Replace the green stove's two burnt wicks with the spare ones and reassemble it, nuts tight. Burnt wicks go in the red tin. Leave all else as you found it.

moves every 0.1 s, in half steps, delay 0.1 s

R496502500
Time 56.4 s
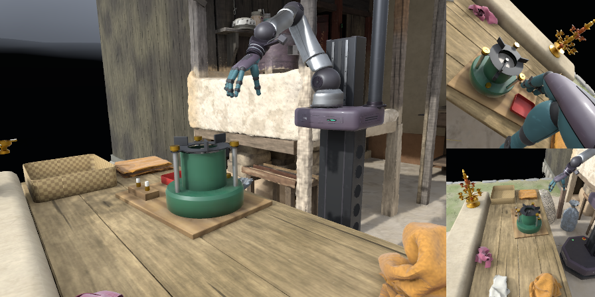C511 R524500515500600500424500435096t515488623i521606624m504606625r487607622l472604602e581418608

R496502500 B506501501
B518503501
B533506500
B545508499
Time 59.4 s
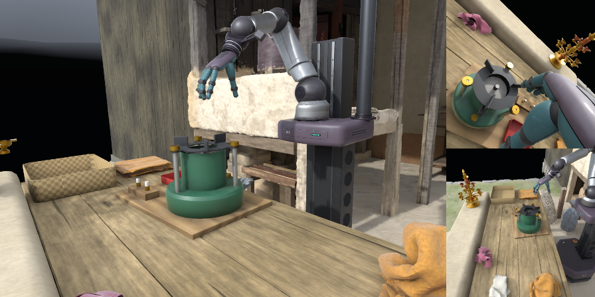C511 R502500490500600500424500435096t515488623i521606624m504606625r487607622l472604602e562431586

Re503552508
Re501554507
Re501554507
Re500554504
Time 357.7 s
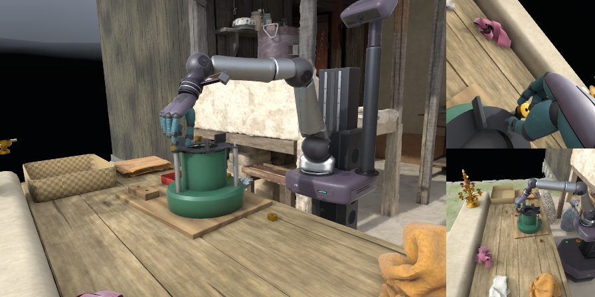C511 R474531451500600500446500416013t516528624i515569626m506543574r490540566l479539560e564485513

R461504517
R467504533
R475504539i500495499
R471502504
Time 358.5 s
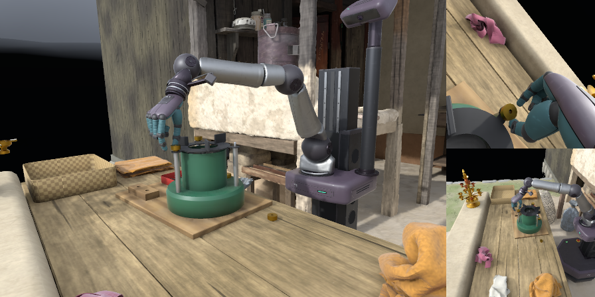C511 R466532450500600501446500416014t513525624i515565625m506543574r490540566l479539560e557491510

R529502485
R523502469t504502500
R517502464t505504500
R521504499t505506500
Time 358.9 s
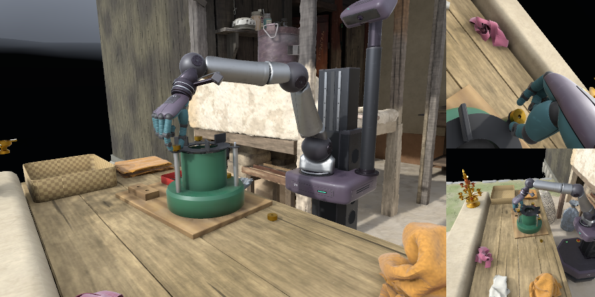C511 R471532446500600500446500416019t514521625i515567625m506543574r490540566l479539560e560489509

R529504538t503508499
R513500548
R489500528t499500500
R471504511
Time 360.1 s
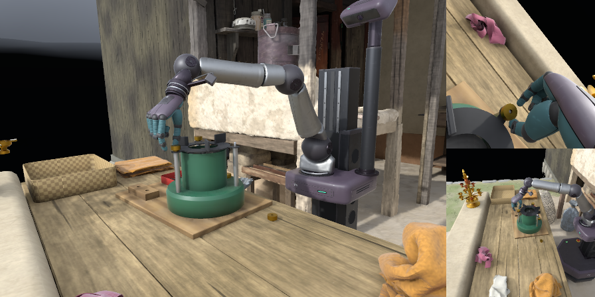C511 R466532450500600501446500416014t513525624i515565625m506543574r490540566l479539560e557491510

R529502485t502502500
R522504471
R516504466t505504500
R521504497t505506500
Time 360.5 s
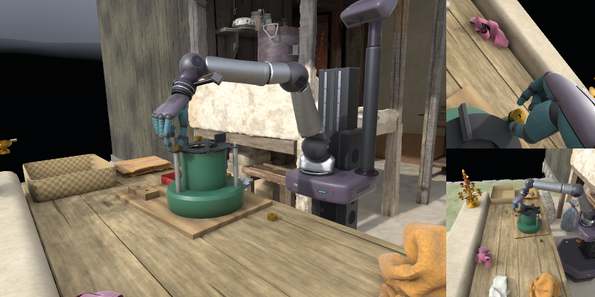C511 R471532446500600500446500416019t514521625i515567625m506543574r490540566l479539560e560489509

R530502536t504508499
R514500546t501505499
R489502528t499500500
R468506512
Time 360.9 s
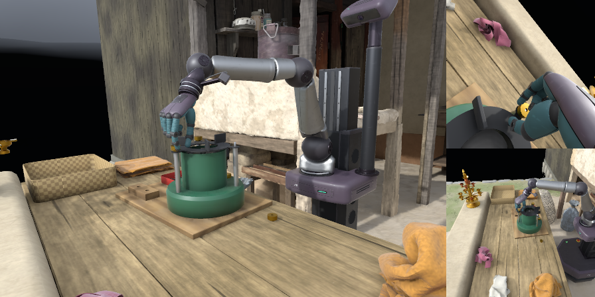C511 R474532451500600500446500416012t517528624i515568625m506543574r490540566l479539560e564485512

R461504517t498498500
R469504534
R476504537i499495500e502496505
R472504502e488514488
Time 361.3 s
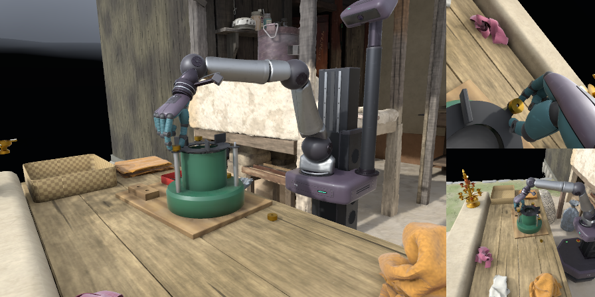C511 R469532455500600500446500416017t515526624i514574626m506543574r490540566l479539560e561486513

R466502460i501490499
R480504453i501493499
R504504473i500499499
R523502489i500502500
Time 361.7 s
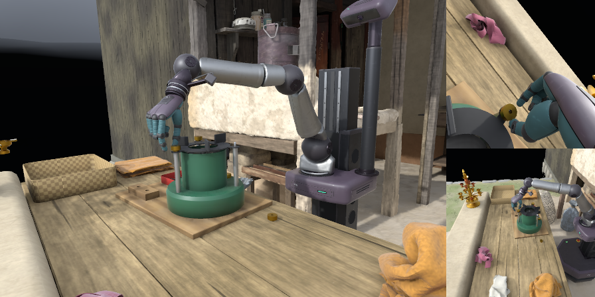C511 R466532450500600501446501416014t513525624i515564625m506543574r490540566l479539560e557491510

R529502485
R523504469t504502500
R516502466t505504500i500501500
R523504498t506506500
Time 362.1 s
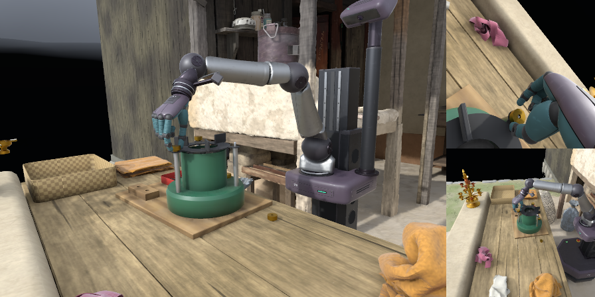C511 R470532446500600500446500416020t514520625i515567625m506543574r490540566l479539560e560490509

R529502538t504509499
R514500546t501506499
R489502528t499500500
R471506511t498498500
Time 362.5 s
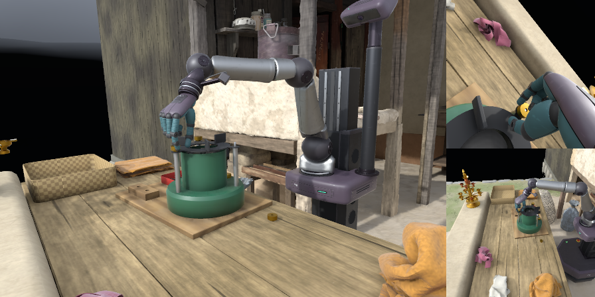C511 R474532451500600500446500416012t517529624i516568625m506543574r490540566l479539560e564486512

R463504518i499499500
R467504533
R476504537i499496499
R472504502i500492499
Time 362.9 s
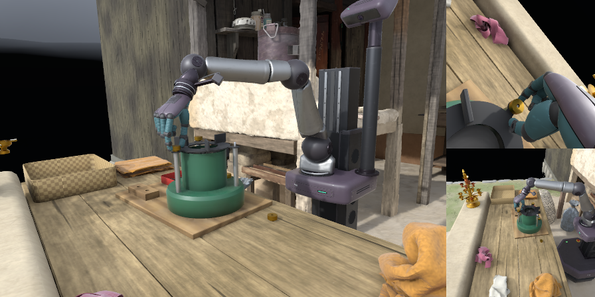C511 R469532455500600500446500416017t516526624i514574626m506543574r490540566l479539560e561487513

R467502462i500490498
R480504453
R503504475i501500500e510504483
R521500497t500501500i500502501
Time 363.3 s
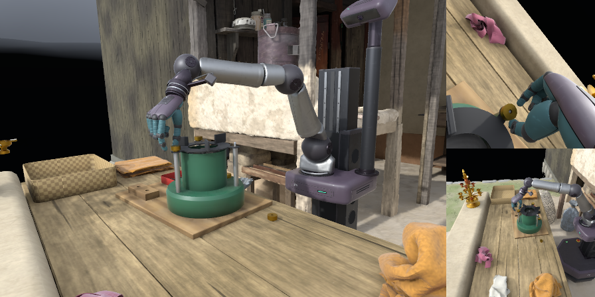C511 R466532450500600501446500416015t513524624i515565625m506543574r490540566l479539560e557491510

R525500503
R515502505t502503500
Rt502503500
Rt501501500
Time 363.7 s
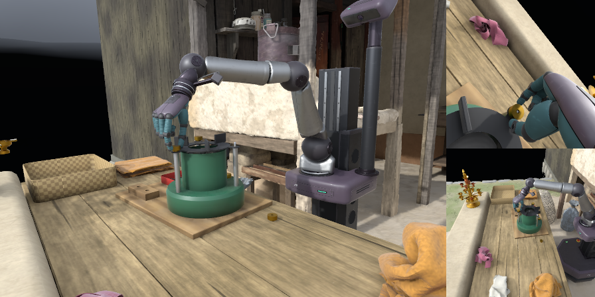C511 R470532450500600500446500416014t515527624i515568626m506543574r490540566l479539560e561488510

hold
hold
hold
R498502499i500499499
R496502498
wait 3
Rt500505500i500497500
hold
Rt500501499i500501500
Rt500507498i501495499m500500499r500500499l500500499
R496504498t501513496i502488497m500500497r500500497l501500497
Rt501517495i502484495
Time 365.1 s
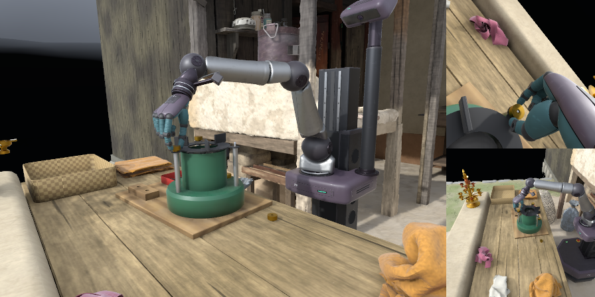C511 R470532450500600500446500416012t515528624i516566625m506543573r490540566l478539559e561488510

Rm500500497r500500497
Rt501517495m500500497r500500497l501500497
Rt501512497i501491498m500500497r500500497
Rt500508498i500496499m500500497r500500497
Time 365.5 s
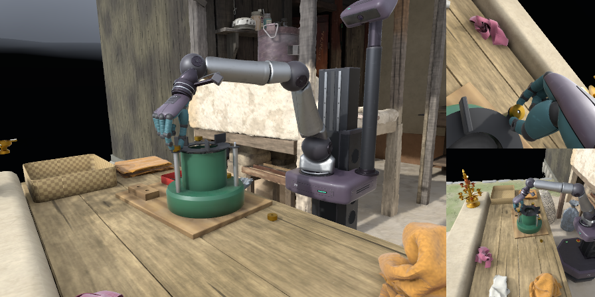C511 R470532450500600500446500416010t516528624i516564625m507543569r490540561l479539555e561488510

Rm500500497r500500497l500500498
R496504500500504500500t501509498i501493498m500500497l500500498
R496504500500528500500t501511498i501491498m500500497r500501498l500501498
R496502500500554500500t501513497i502489497m500501498
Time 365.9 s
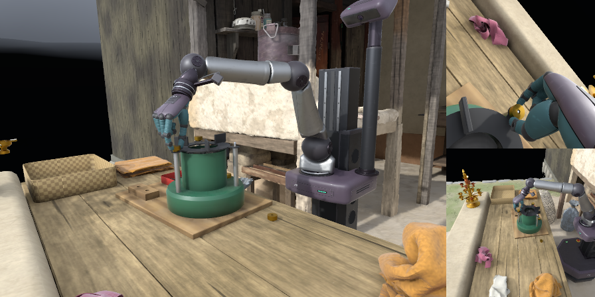C511 R470532450500600500442500419011t515528624i516565625m507543565r491540558l479540553e562488510

R497502501500574500500t501515496i501488497m500501498r499501499l500501499
R497502501500582500500t502509498i501493499r499501498l500501499
R497502501500582500500t503509498i500493498m500501499e558522443
R496502500500582500500t504509498i501491498r500501499l500501499
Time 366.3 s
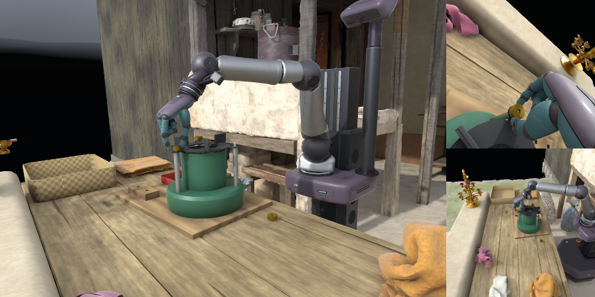C511 R470532450501600500412500453010t513530624i516565625m507545563r490541557l479541552e571489503

R496502498500584500500t504507498i501493498r500502499
R496502498499580502500t504509498i501492498
R498502499499556502500t505511497i501490497
Rt505513497i501489497
